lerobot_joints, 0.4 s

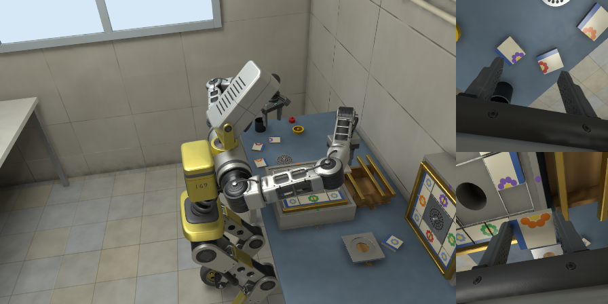R joints 103 11 -89 72 99 -103 -24, 487 -41 197, -1 -11 -99, 100 -8 0, 55. L joints 116 88 -100 122 99 -103 -31, 319 377 162, 0 0 -100, -91 -41 0, 74. Torso joints 321. Base. Camera -69 -1103 1161, 8 79 -61, 98 -16 -8
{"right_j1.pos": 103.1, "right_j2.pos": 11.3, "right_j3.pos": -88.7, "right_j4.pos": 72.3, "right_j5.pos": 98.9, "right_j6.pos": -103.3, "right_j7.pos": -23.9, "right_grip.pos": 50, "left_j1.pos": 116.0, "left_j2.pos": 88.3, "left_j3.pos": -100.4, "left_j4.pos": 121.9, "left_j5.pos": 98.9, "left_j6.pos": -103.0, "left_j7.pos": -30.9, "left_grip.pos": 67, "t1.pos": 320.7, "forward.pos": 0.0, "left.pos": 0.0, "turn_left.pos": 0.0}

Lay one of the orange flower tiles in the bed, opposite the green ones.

{"right_j1.pos": 103.9, "right_j2.pos": 8.3, "right_j3.pos": -87.4, "right_j4.pos": 74.4, "right_j5.pos": 102.2, "right_j6.pos": -104.1, "right_j7.pos": -0.8, "right_grip.pos": 41, "left_j1.pos": 116.0, "left_j2.pos": 88.3, "left_j3.pos": -100.4, "left_j4.pos": 121.9, "left_j5.pos": 99.0, "left_j6.pos": -103.0, "left_j7.pos": -30.9, "left_grip.pos": 67, "t1.pos": 320.8, "forward.pos": 0.0, "left.pos": 0.0, "turn_left.pos": 0.0}
